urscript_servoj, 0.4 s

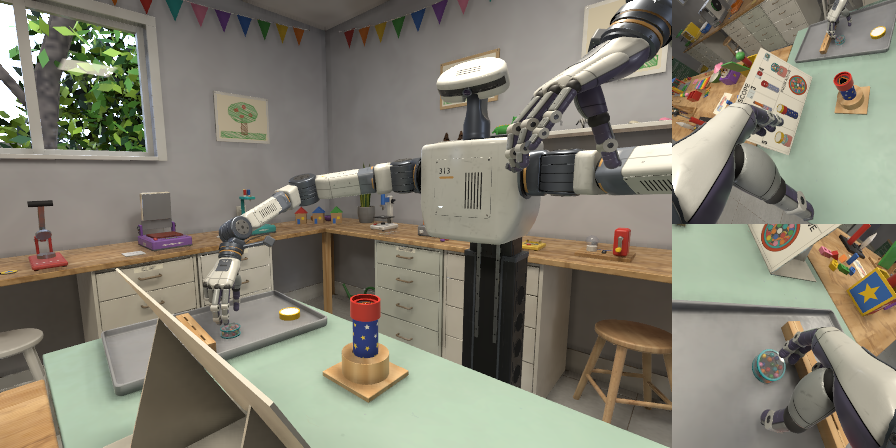R joints 80 57 -99 72 113 -39 -38, 635 -358 51, 0 0 -100, 76 64 0, 69, tips 15 5 124, 24 89 125, 6 89 125, -10 40 66, -22 39 59. L joints 89 66 -50 98 105 -92 -12, 498 322 403, 0 0 -100, -66 75 0, 96, tips 15 12 123, 21 -106 124, 4 -106 125, -13 -107 122, -28 -104 102. Torso joints 666. Base. Camera 1016 450 389, -68 -72 -14, -73 69 -2
servoj([1.3885, 0.9973, -1.7229, 1.2617, 1.9760, -0.6893, -0.6694]) # right
rq_move(71) # right
set_thumb([0.015, 0.005, 0.124]) # right
set_index([0.024, 0.089, 0.125]) # right
set_middle([0.006, 0.089, 0.125]) # right
set_ring([-0.010, 0.040, 0.066]) # right
set_little([-0.022, 0.039, 0.059]) # right
servoj([1.5540, 1.1580, -0.8758, 1.7067, 1.8277, -1.6123, -0.2076]) # left
rq_move(0) # left
set_thumb([0.015, 0.012, 0.123]) # left
set_index([0.021, -0.106, 0.124]) # left
set_middle([0.004, -0.106, 0.125]) # left
set_ring([-0.013, -0.107, 0.122]) # left
set_little([-0.028, -0.104, 0.102]) # left
set_torso([0.666])
set_base([0.000, 0.000, 0.0000])

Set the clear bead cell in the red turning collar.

servoj([1.3941, 0.9815, -1.7197, 1.2574, 1.9708, -0.6977, -0.6650]) # right
rq_move(72) # right
servoj([1.5534, 1.1583, -0.8758, 1.7057, 1.8280, -1.6120, -0.2089]) # left
set_base([0.000, 0.000, -0.0001])
